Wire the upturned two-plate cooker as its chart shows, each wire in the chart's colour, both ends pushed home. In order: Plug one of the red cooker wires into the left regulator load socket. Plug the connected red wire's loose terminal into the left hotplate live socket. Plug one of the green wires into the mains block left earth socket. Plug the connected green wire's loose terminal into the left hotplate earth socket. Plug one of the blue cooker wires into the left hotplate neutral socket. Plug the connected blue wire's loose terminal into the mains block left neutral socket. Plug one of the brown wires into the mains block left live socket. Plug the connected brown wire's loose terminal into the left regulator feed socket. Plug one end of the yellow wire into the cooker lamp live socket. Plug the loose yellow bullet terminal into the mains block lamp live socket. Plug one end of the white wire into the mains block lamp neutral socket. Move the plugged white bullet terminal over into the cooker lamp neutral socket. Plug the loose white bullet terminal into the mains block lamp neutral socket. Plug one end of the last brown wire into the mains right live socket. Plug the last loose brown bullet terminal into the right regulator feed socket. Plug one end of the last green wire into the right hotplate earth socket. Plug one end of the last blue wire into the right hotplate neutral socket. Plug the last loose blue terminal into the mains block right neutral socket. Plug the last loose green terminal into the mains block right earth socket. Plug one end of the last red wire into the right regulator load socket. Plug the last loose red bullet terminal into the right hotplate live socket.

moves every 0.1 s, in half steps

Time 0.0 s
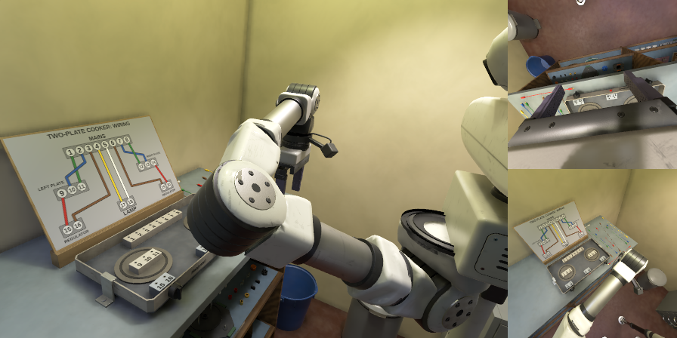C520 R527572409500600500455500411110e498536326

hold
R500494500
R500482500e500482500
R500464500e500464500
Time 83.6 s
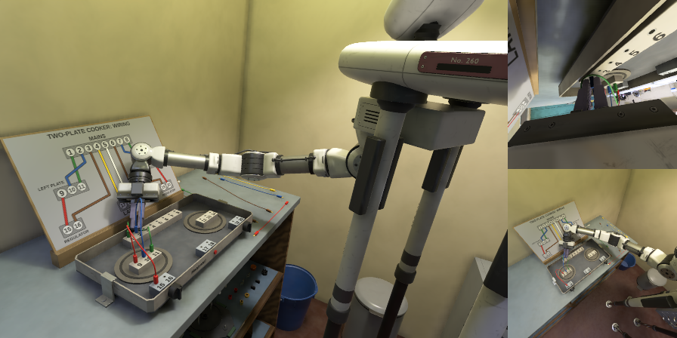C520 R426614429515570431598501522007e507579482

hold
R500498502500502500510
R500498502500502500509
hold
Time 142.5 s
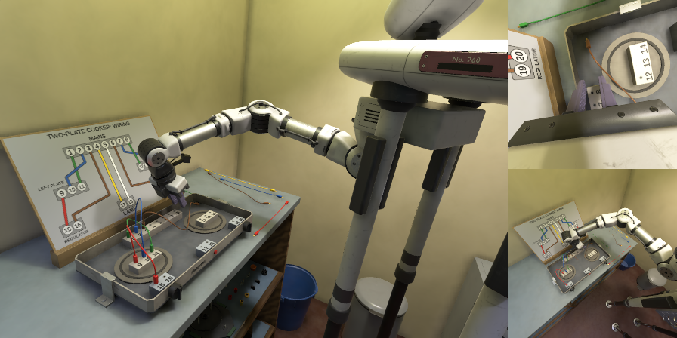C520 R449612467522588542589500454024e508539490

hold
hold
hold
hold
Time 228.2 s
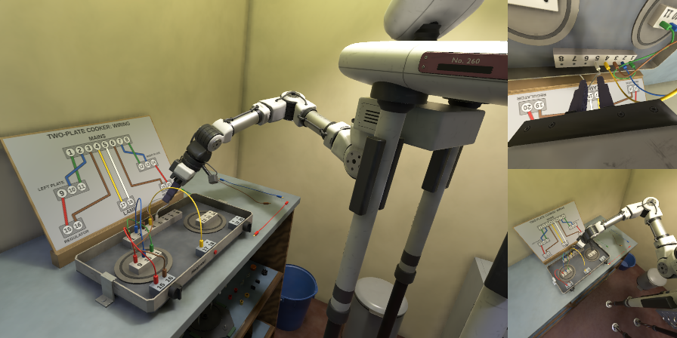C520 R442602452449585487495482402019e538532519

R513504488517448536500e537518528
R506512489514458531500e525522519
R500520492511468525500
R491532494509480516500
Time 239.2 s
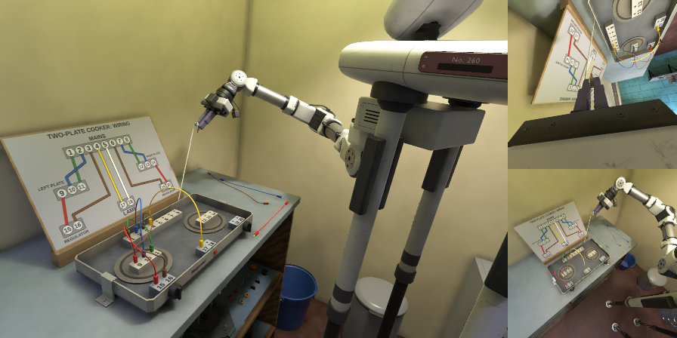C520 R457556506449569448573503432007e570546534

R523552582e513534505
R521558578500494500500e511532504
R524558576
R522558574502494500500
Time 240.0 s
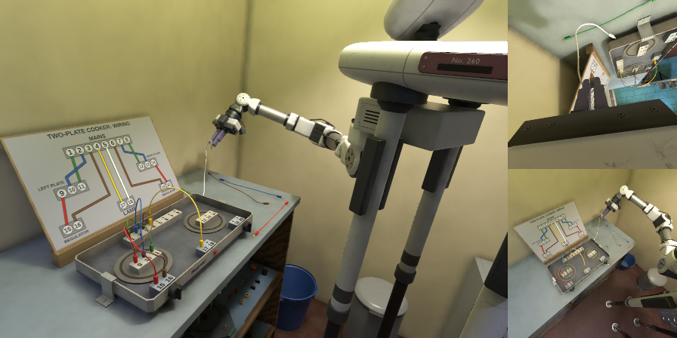C520 R465581535454569444578503438007e574559535

R519574559e492530498
R516576556500496500500e489528496
R514578552500496500500
R513578547502496500500
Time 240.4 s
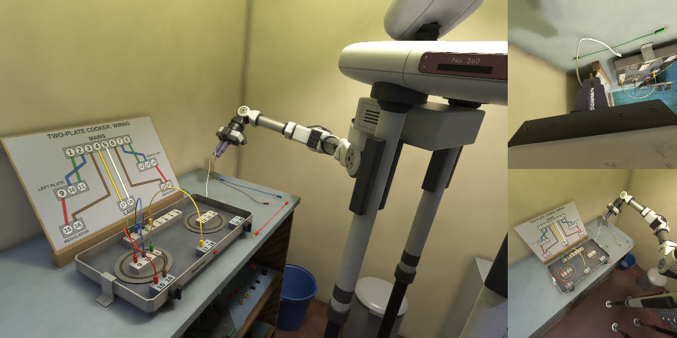C520 R468596546455568442580503441007e572566534

R513568539502496498500
R508552530
R505530517
R501514506
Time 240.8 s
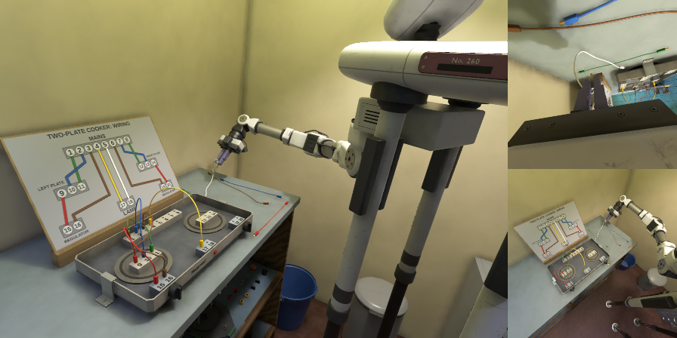C520 R470605552456569442581503442007e569570533

hold
hold
R500498500
hold
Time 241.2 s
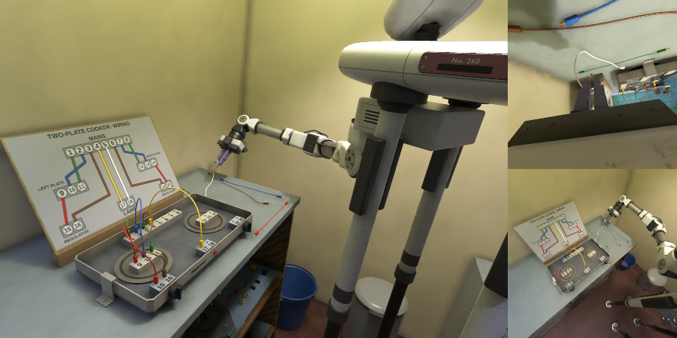C520 R470605552456569443581503442007e568570533

hold
R500496500
hold
R500498500
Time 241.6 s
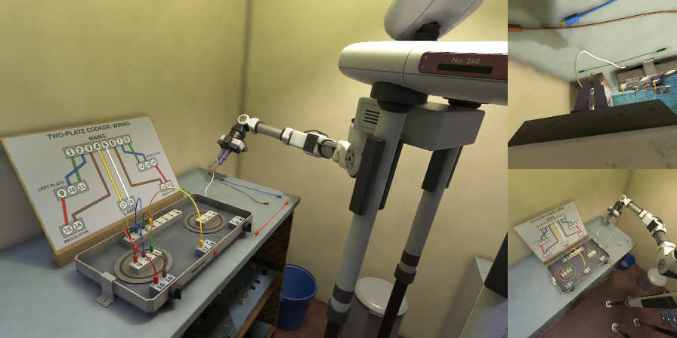C520 R470605552456569443581503442007e568570533

hold
hold
R503482496500498500500
R505462493e509476506
R511440488
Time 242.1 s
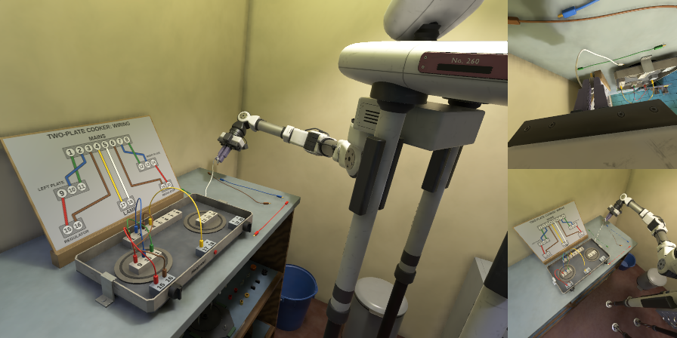C520 R471600551457569442582503442007e569568533

R513426484500498498500
R516408481
R517398477501496496500e513448507
R520392473500496498500e519442506
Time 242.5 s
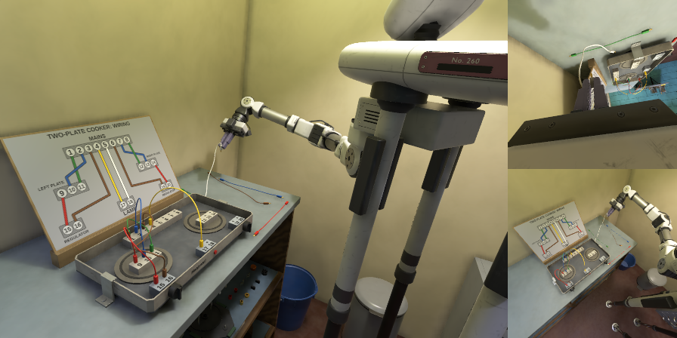C520 R473585547458570442582502443007e573560535

R522390470498496498500
R523392466498496498500
R523394464e514450501
R525396458e520450500
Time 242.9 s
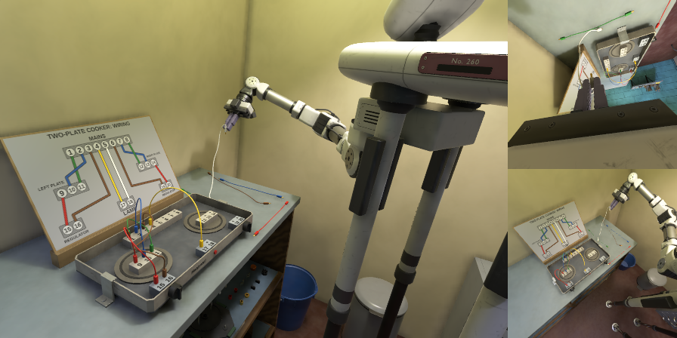C520 R478563541461571441584501445007e576550535

R532402453500498500500e531454498
R538414442e537464499
R547430438e547474499
R552450435498498500500e555486499
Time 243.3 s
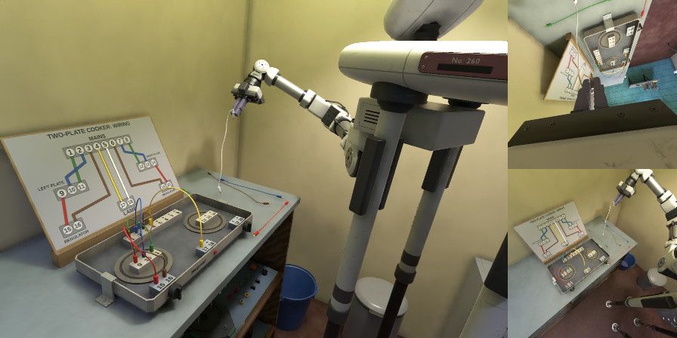C520 R486545528462571442584501446007e584542535

R553466435e558494497
R553480435e562502496
R553488435e558506495
R555494435e560510494
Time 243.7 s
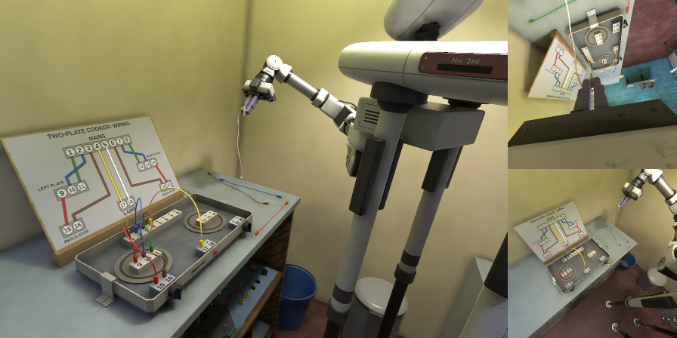C520 R497541515462571441584500446007e596541534

R555496435e561512492
R555498439e555510490
R550498443e551510490
R542498453e538508491
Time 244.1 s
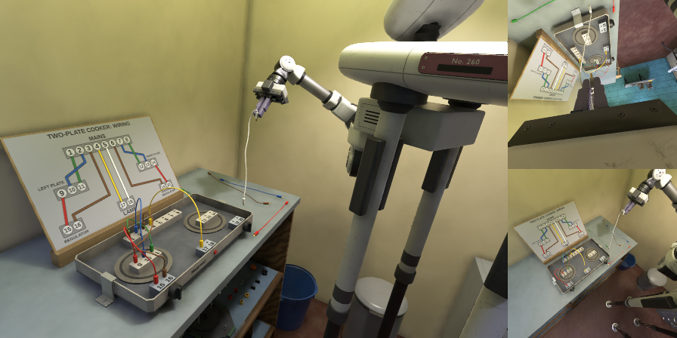C520 R507541505462571441584500446007e607543532

R531498465e528506493
R516500481e513502496
R505500493
hold
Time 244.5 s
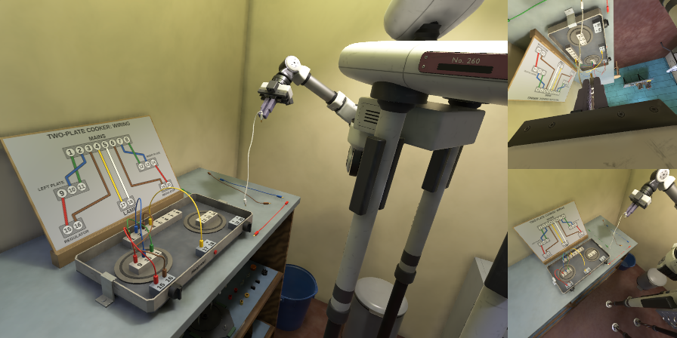C520 R511540500462571441584500446007e611544532

hold
hold
hold
hold
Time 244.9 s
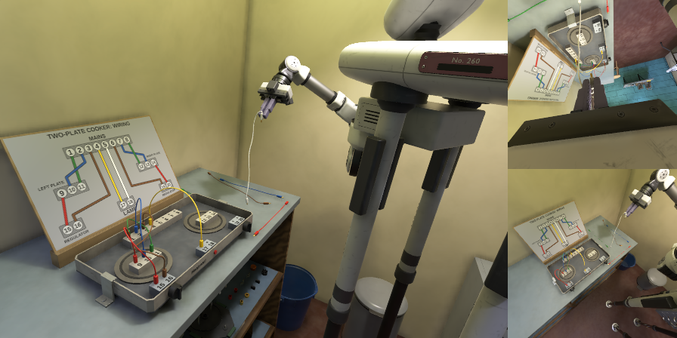C520 R511540500462571441584500447007e611544532

hold
hold
hold
hold
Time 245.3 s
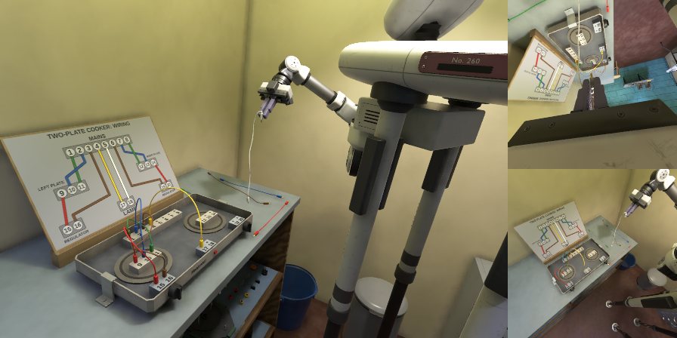C520 R511540500462571441584500446007e611544532

hold
hold
hold
hold
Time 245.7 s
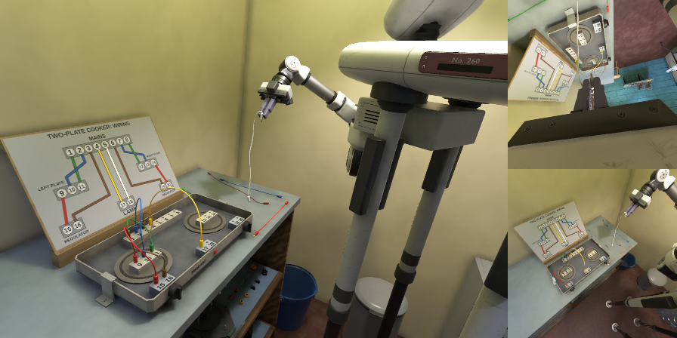C520 R511540500462571441584500446007e611544532

hold
hold
hold
hold
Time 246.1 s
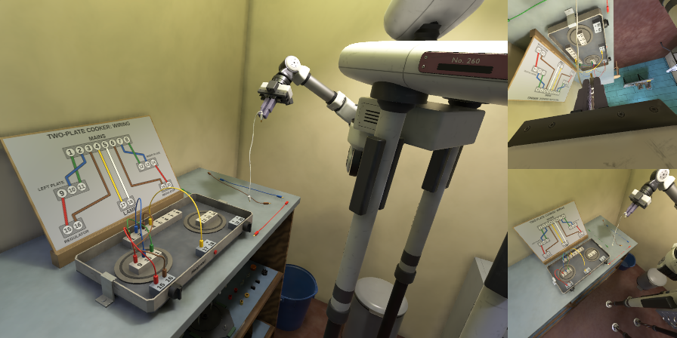C520 R511540500462571441584500446007e611544532

hold
hold
hold
hold
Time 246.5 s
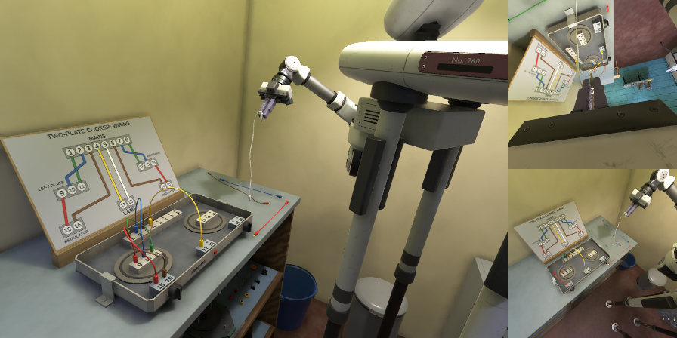C520 R511540500462571441584500446007e611544532

hold
hold
hold
hold
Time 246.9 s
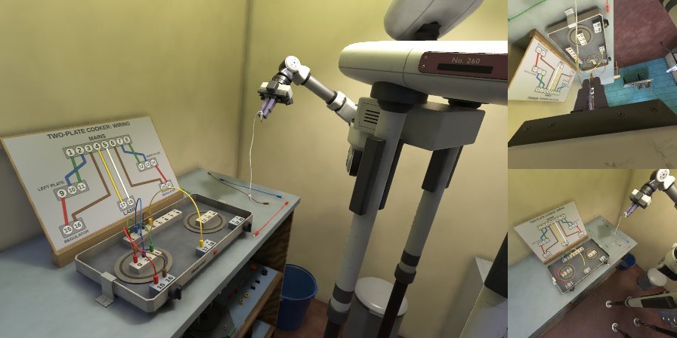C520 R511540500462571441584500446007e611544532

hold
hold
hold
hold
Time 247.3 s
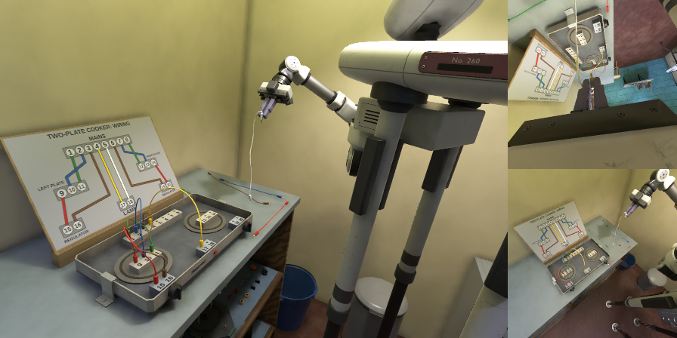C520 R511540500462571441584500446007e611544532

hold
hold
R510520502500498500500
R520540502
R525556499500496500500e530540494
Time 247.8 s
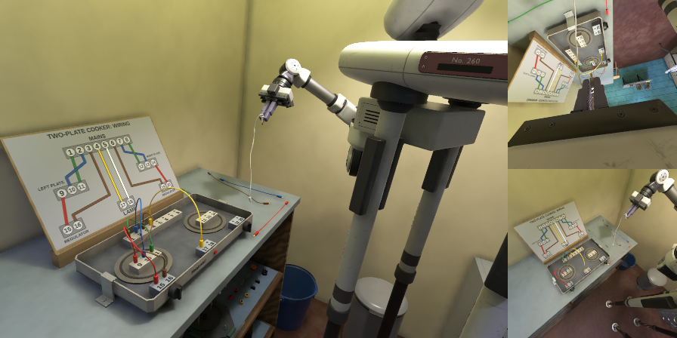C520 R513544500463571440585500447007e613547531

R520560492502496500500e526536493
R505560474502494500500e515536497
R490558455e502530502
R474556436500496500500
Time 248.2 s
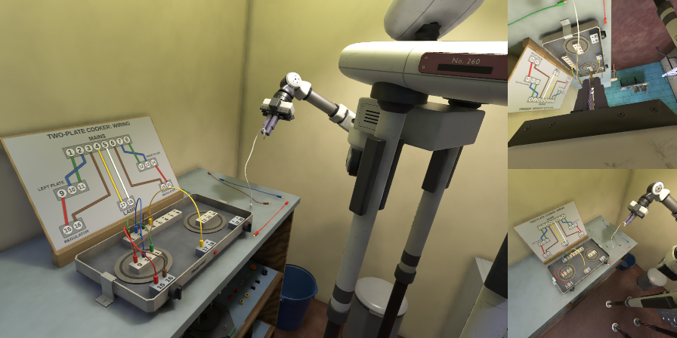C520 R514556496464571440587501450007e616554531

R464558424
R458558414500498500500
R456560412500498500500e457508512
R454560412500496500500e453502513
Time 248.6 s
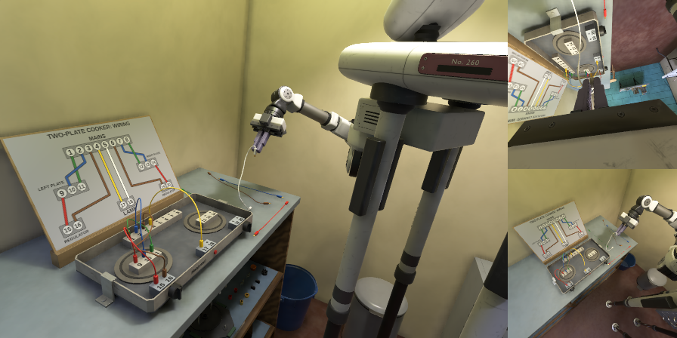C520 R508566481465571439587501451007e609558533

R456562412e445498512
R454558412e440502513
R456562412500498500500e431504511
R457558418e425500508
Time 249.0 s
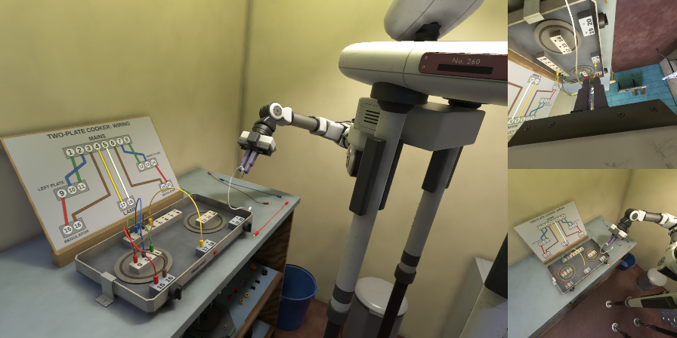C520 R498580462467571438588501453007e597558535

R458556422500498502500e429500507
R460554425
R461556427
R461550429
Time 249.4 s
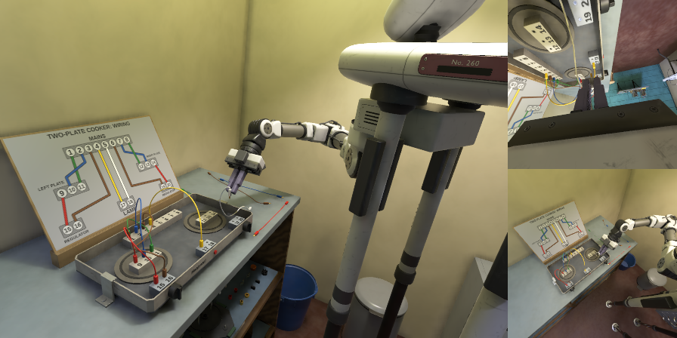C520 R490591446467571438589501454007e581559536

R463552430502500502500e420500492
R462552431e417496488
R464550436
R468548445
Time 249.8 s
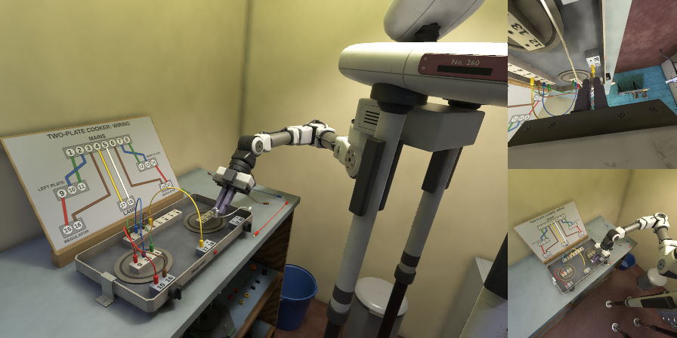C520 R483600434467571438589502454007e565559533

R476542457
R482542468
R488538477
R494526487
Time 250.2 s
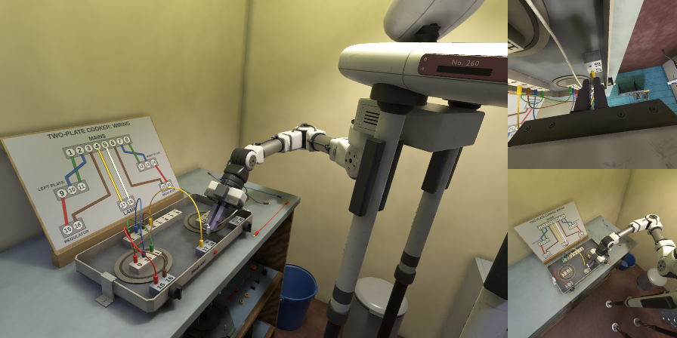C520 R478610425466571438589502454007e556563530

hold
hold
hold
hold
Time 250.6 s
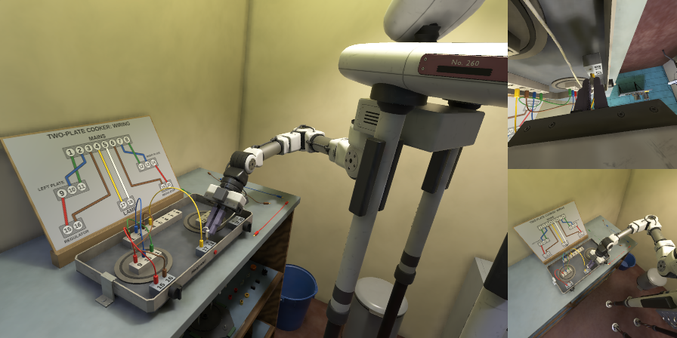C520 R478611425466571438589502454007e555564530

hold
hold
R498502500
R498506500502500500500
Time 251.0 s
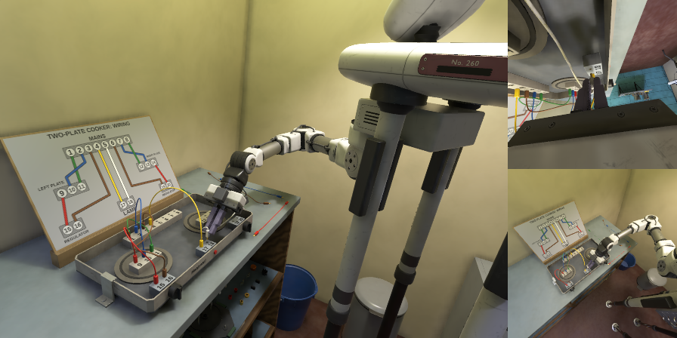C520 R478611425466571438589502454007e555564530

R500510500
R502512500
R500512500e500500500
R500512500
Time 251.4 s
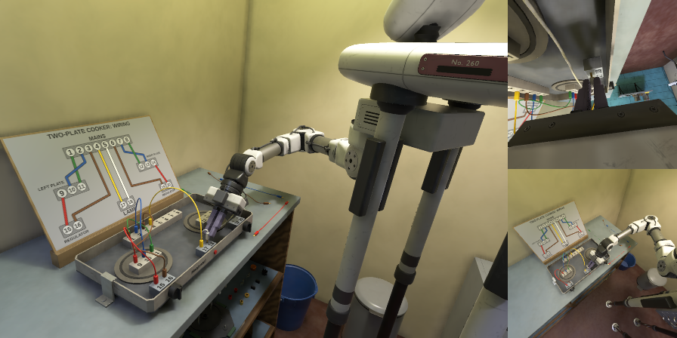C520 R478613424466571439589503454007e555564530

R500514500
R500514500
R500516500
R500520500
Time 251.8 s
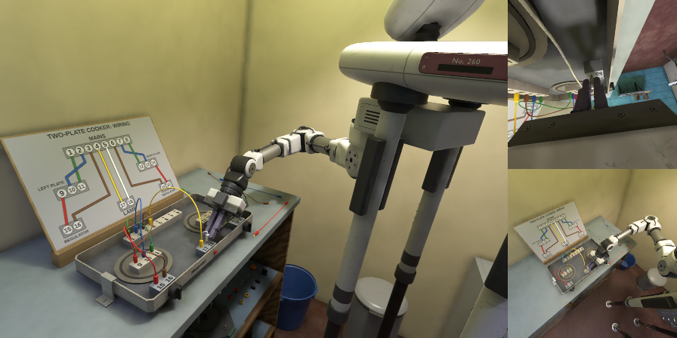C520 R478614424465571438589503454007e555565530

R500522500
R500524500
R500526500502500498500
R500530500
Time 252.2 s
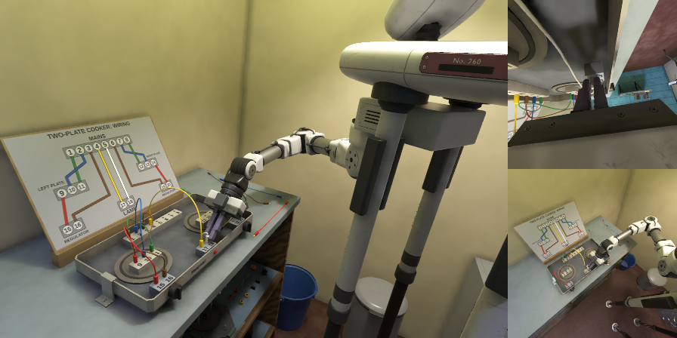C520 R478615424465570438589504454007e556566530

R498502500502500498500
hold
hold
hold
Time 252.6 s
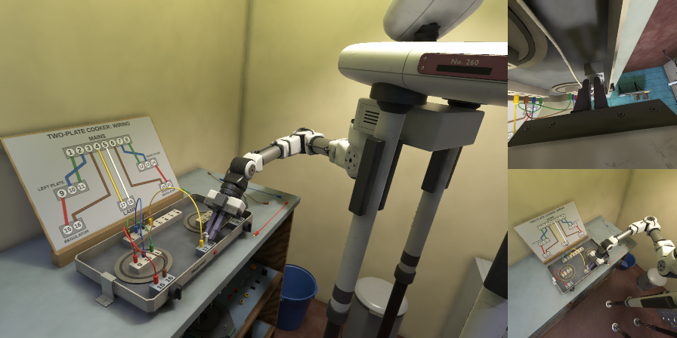C520 R478615424465570438589503454007e555566530

hold
hold
R500500500502500498500
R500496500
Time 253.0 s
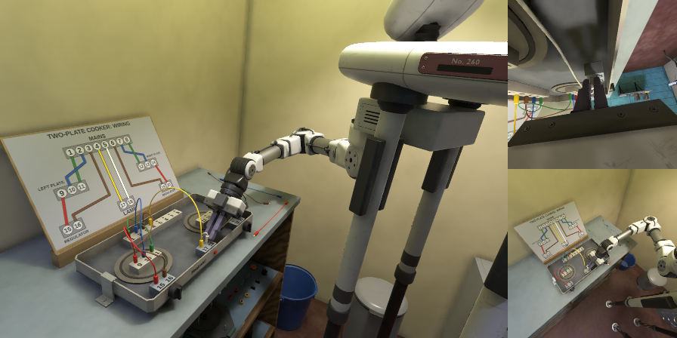C520 R478615424465571438589503454007e555566530

hold
hold
R500496500498500500510
R500496500498500500509
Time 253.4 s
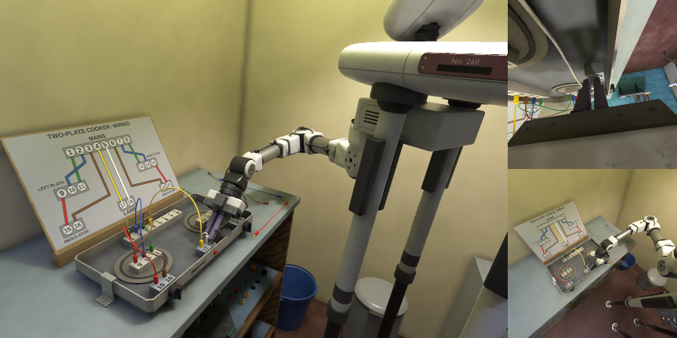C520 R478615424466572439589503454007e555565530

hold
R500496500500500502500
hold
R500502502
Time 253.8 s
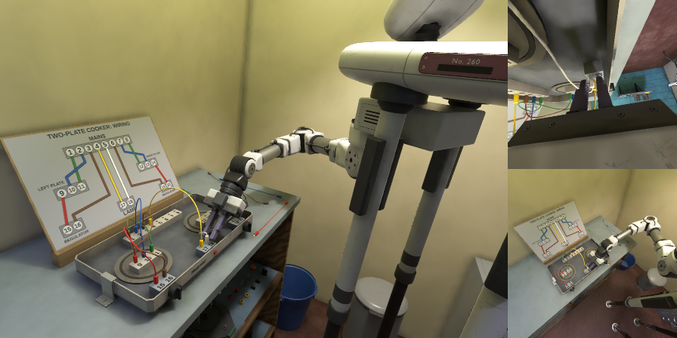C520 R478615424466571439589503454016e555565530

R502500502
R513490515502500498500
R525480527505500497500
R535472539507500495500e545462519
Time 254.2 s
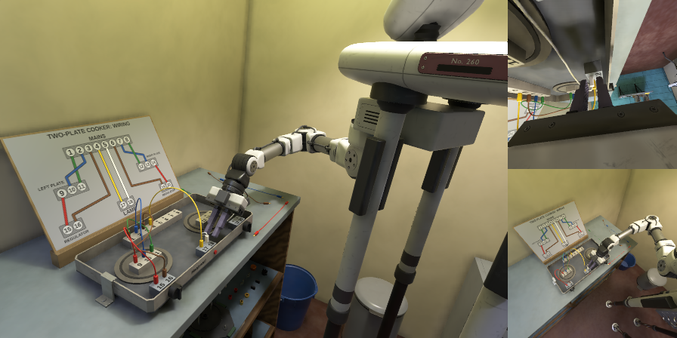C520 R480613427466572440589503454016e558563531

R540472545509500496500e544454513
R537474550516500491500
R532478555525500487505
R528484567541498479500
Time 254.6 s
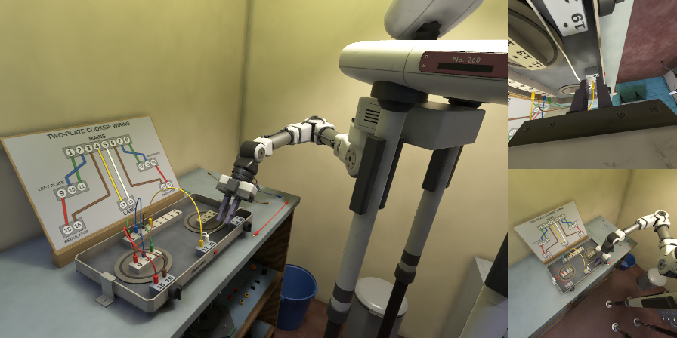C520 R488608437471580448589503454016e565553534

R524488576552498474507
R523490582559498471500e459380470
R522490586561498469500e455384461
R523490588561498467500e449416459
